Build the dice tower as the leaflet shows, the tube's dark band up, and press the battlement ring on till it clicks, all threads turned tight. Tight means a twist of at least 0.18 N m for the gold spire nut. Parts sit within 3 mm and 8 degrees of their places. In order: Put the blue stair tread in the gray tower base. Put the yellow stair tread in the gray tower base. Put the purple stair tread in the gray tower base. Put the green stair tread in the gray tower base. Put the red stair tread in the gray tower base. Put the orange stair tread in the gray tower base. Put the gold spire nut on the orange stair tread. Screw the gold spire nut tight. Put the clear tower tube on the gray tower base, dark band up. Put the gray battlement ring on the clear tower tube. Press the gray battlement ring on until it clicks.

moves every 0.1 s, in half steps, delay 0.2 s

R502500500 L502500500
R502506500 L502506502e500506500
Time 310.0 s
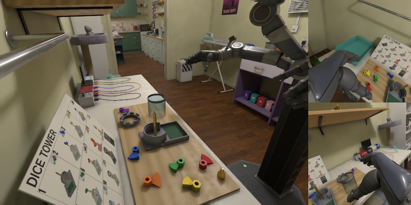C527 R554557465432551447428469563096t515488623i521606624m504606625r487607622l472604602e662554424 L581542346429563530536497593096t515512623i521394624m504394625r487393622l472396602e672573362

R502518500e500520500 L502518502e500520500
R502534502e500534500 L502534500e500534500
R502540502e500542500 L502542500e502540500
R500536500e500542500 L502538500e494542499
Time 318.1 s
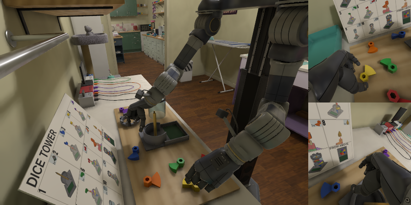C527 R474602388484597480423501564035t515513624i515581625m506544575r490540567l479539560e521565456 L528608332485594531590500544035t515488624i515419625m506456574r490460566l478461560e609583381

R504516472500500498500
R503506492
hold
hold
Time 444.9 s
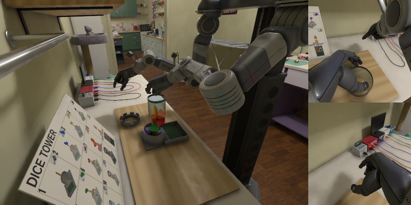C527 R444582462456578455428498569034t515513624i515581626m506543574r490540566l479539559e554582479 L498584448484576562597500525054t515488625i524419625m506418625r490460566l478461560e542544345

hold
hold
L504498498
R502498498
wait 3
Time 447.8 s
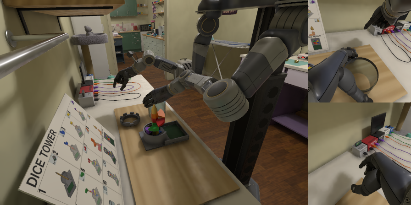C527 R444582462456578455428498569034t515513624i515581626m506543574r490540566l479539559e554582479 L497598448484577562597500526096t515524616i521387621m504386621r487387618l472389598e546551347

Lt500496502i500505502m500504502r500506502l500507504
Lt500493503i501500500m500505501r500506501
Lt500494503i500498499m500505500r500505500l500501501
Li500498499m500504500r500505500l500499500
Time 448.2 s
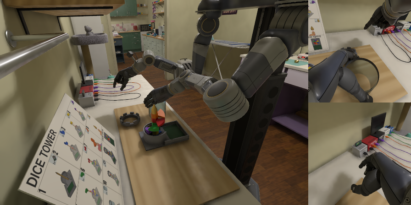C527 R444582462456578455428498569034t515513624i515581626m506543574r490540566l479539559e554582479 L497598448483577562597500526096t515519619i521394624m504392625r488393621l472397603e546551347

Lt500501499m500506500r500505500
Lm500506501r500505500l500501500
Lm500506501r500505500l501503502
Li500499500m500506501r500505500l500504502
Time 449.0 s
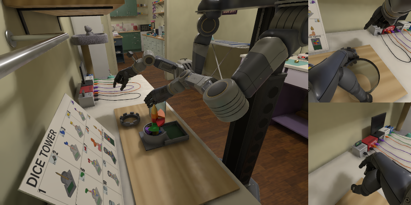C527 R444582462456578455428498569034t515513624i515581626m506543574r490540566l479539559e554582479 L497598448483577562597500526096t515517620i521393623m504403626r488405622l472402606e546551347

Lt500487503i500508502m500510500r500501500l500501501
Li500508503m500513500r500503500
Lt499489503
Lm500512500
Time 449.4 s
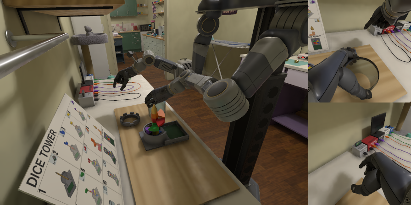C527 R444582462456578455428498569034t515513624i515581626m506543574r490540566l479539559e554582479 L498598448484577562597500526096t516510623i521397624m504400625r488402622l472402606e546551347

hold
Lt499485503m500509500
L502488498
L500470496e490484495
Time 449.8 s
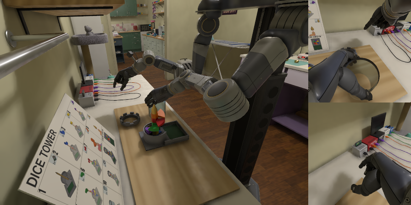C527 R444582462456578455428498569034t515513624i515581626m506543574r490540566l479539559e554582479 L497598448483576562597500526096t515513622i522395625m504402626r488404621l472405607e546551347

L497446488500498500500t499486503i499510503m500510500r500503500e487472485
L494428477e488462477
L491414463500498502500e491452465
L490408451500496502500t499487503m501510500r500501500e496448455
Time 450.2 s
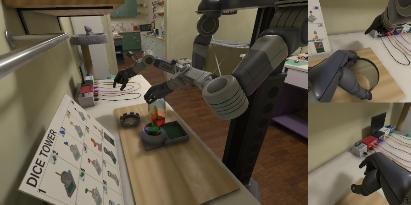C527 R444582462456578455428498569034t515513624i515581626m506543574r490540566l479539559e554582479 L497590446483577562596500527096t515512622i521395625m504402626r487405621l472405607e544548345

L489408441e502442448
L487410437500498500500e511440443
L490414431500498500500e521440439
L492420425500498500500e531440438
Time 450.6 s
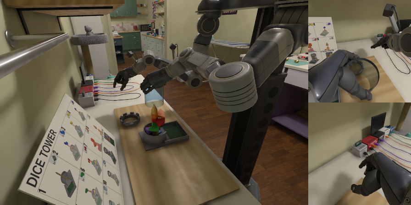C527 R444583462456578455428498569034t515513624i515581626m506543574r490540566l479539559e554582479 L494570435481577562596500529096t515513622i521395625m504402626r487405621l472405607e543536336

L495430415500498500500e547448434
L499440408500496500500e562454431
L507462408e573470436
L513484411500498500500e583484440
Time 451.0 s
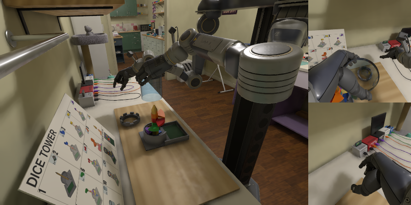C527 R444582462456578455428498569034t515513624i515581626m506543574r490540566l479539559e554582479 L492554417480577561595500531096t515513622i521396625m504402626r487405621l472405607e550524322

L516500425500498500500e576496456
L514508447500498500500e559498469
L508508471
L503502488
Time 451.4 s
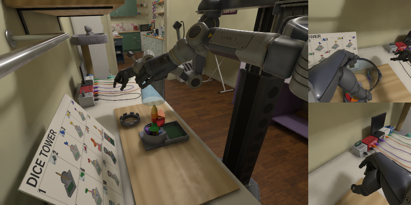C527 R444582461456578455428498569034t515513624i515581626m506543574r490540566l479539559e554582479 L494551399479577561595500533096t515513622i521396625m504402626r487405621l472405607e567519309

hold
Lt499488503i499510503r501501501
hold
hold
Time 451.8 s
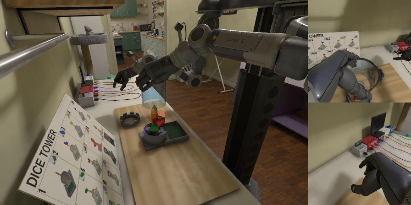C527 R444582461456578455428498569034t515513624i515581626m506543574r490540566l479539559e554582479 L495552396479577561594500533096t515513622i521396625m504402626r487405621l472405607e572519307

L502516500502500500500
L502532498
L502540498
L502540500
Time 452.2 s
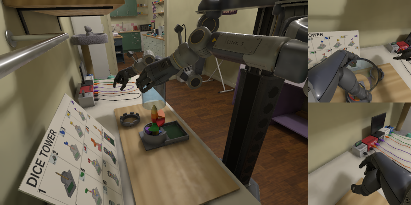C527 R444582462456578455428498569034t515513624i515581626m506543574r490540566l479539559e554582479 L494554396479576561594500533096t514514622i521396625m504402626r488405622l472405607e572521307

L502534500e508526503
L502528498e508520503
L502528500e506518502
L504532502e508522503
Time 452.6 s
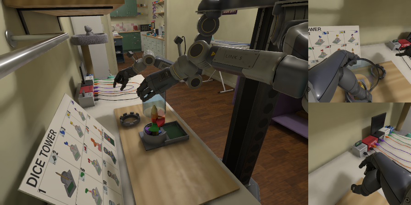C527 R444582461456578455428498569034t515513624i515581626m506543574r490540566l479539559e554582479 L494562396479576561594500533096t514514622i521396625m504402626r488405622l472405607e574528308

L506540500500498502500t501487503r500501500e513532507
L506548500500498506500e519542510
L506552502497500508500e523548512
L508550503497500508500
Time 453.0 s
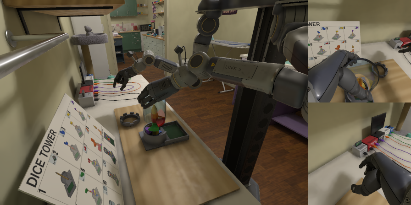C527 R444582461456578455428498569034t515513624i515581626m506543574r490540566l479539559e554582479 L495571396477576561594501533096t514514622i521396625m504402626r488405622l472405607e577533309

L506542502498500506500
L504532502498500504500
L504520500
L504512500
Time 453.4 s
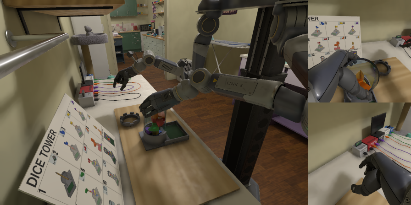C527 R444582461456578455428498569034t515513624i515581626m506543574r490540566l479539559e554582479 L495581396474576560594506533096t515513622i521396625m504402626r488405622l472405607e582544312

L504506500
L508502503
L508500505502500498500
L508500505502500496500
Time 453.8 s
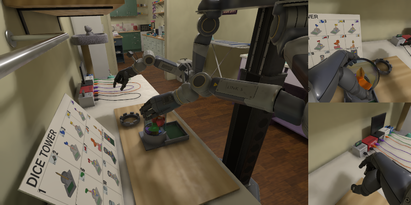C527 R444582461456578455428498569034t515513624i515581626m506543574r490540566l479539559e554582479 L496584396473576560594507533096t515513622i521396625m504402626r488405622l472405607e584547313

L504500502500500496500
L500500502502500494500
L496502500503500492500
L496502500
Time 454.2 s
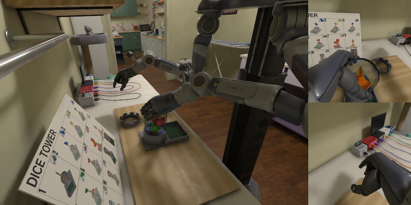C527 R444582461456578455428498569034t515513624i515581626m506543574r490540566l479539559e554582479 L496584396474576560594505534096t514513622i521396625m504402626r488404622l472405607e584547313

L494504500502500494500
L494506498
L496504498
hold
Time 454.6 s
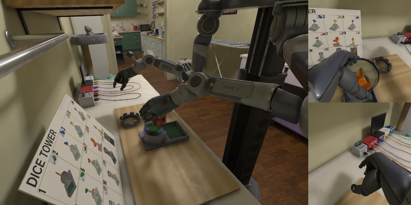C527 R444582461456578455428498569034t515513624i515581626m506543574r490540566l479539559e554582479 L495585396478576562594500534096t515513622i521396625m504402626r488405622l472405607e582544313

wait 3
L502500502
L502500504
hold
hold
Lt498488503i498510503m501510500r500502500
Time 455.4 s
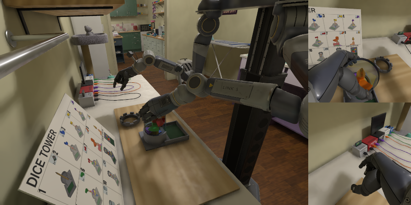C527 R444582461456578455428498569034t515513624i515581626m506543574r490540566l479539559e554582479 L495586396478576562594500534096t515513622i521396625m504402626r488405622l472405607e581544313

hold
R504500498502492500500 Lt499494501i499505501m501505500r500501500l500499500
R507506493504476496500 Lt501499500i501500500m500499500r500499500l500499500
R509512487509462493500 Lt501500500i501499500m500498500r500498500
R512516481511454493500 Lt500503498i500498499m500497500r500496500l500498499
R514520475513450493500 Lt500504498i500497498m500496500r500495500l500496498
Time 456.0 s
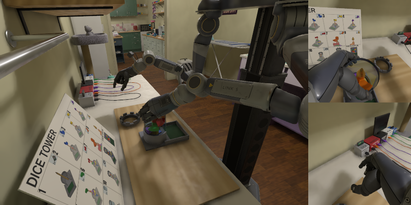C527 R445583460460579453422498563034t515513624i515581626m506543574r490540566l479539559e554582479 L495586396478576562594500534096t515513622i521395624m504402626r488405622l472404607e581544313

R514522471515448493500 Lt500507496i500491494m500488496r500488498l500490495
R514522471514446495500 L503496492500498500500t498509495i500489493m500483493r500481493l500483490e500492496
R516522471514446497500 L508492481500492500500t500505497r500485494e513494493
R519520469514448499500 L513488465500486500500r500490495
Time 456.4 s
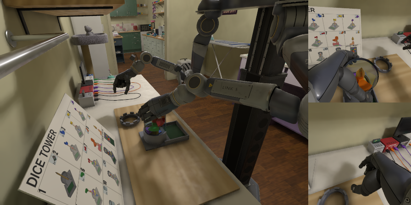C527 R448588455483585451405499530034t515513624i515581626m506543574r490540566l479539559e551581481 L495586396478576562594500534096t515518620i522391622m504396625r488398622l472402605e581544313

R519520469516448501500 L514486449498482500500t501500500l500495496
R517522469516448503500 L512484431498478500500l499496496
R517522469514448503500 L507484416500478500500e550480482
R519522469514448503500 L499488410500478500500e544472481
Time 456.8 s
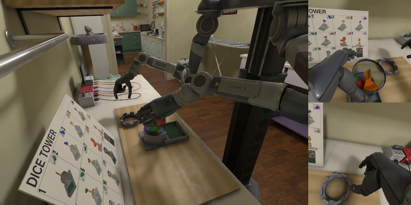C527 R452593448503591458401499490034t515513624i515581626m506543574r490540566l479539559e547580483 L496584389472576559591500542096t515523617i521383617m504382619r487382615l473389597e587544311

R519522469516448505500 L493494407498478500500e539476485
R519522469513448507500 L492496405500478500500e537480491
R519522469511446509500 L496498405500478498500e535482493
R521522470511446511500 L499496418498480498500e529486494
